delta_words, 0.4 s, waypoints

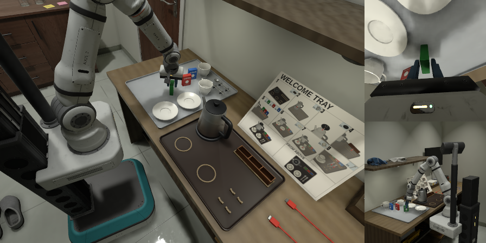R -18 620 794, 3 96 29, -100 0 9, 30. Base. Camera 682, 4 76 65, 100 -6 0

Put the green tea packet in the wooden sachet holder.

R down 1 close 6 B500500500
